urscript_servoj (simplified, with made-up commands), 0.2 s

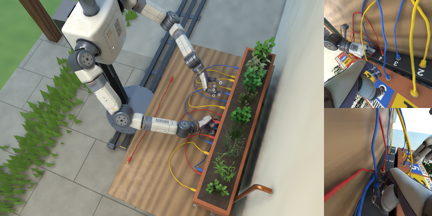R joints 35 22 -33 54 97 -28 -140, 739 -200 37, 86 -5 -50, 6 100 0, 1, tips 20 36 106, 18 59 109, 6 45 62, -10 43 56, -22 42 51. L joints 46 15 -60 81 16 -38 -79, 706 -18 169, 99 4 -16, 6 83 55, 27, tips 15 -26 124, 24 -68 125, 6 -68 125, -10 -40 66, -21 -39 59. Torso joints 780. Base. Camera 746 -736 1422, -23 37 -90, 94 32 -10
right: servoj([0.6093, 0.3854, -0.5784, 0.9340, 1.6915, -0.4955, -2.4471])
right: rq_move(252)
right: set_thumb([0.020, 0.036, 0.106])
right: set_index([0.018, 0.059, 0.109])
right: set_middle([0.006, 0.045, 0.062])
right: set_ring([-0.010, 0.043, 0.056])
right: set_little([-0.022, 0.042, 0.051])
left: servoj([0.7994, 0.2633, -1.0506, 1.4107, 0.2778, -0.6619, -1.3740])
left: rq_move(184)
left: set_thumb([0.015, -0.026, 0.124])
left: set_index([0.024, -0.068, 0.125])
left: set_middle([0.006, -0.068, 0.125])
left: set_ring([-0.010, -0.040, 0.066])
left: set_little([-0.021, -0.039, 0.059])
set_torso([0.780])
set_base([0.000, 0.000, 0.0000])

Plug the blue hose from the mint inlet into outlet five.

right: servoj([0.6120, 0.3817, -0.5755, 0.9256, 1.6927, -0.4929, -2.4540])
right: rq_move(255)
right: set_thumb([0.018, 0.032, 0.106])
right: set_index([0.018, 0.062, 0.106])
right: set_middle([0.006, 0.044, 0.070])
right: set_ring([-0.010, 0.041, 0.062])
right: set_little([-0.021, 0.040, 0.056])
left: servoj([0.8003, 0.2624, -1.0510, 1.4080, 0.2790, -0.6607, -1.3747])
left: set_ring([-0.010, -0.041, 0.066])
set_base([0.000, 0.000, 0.0001])
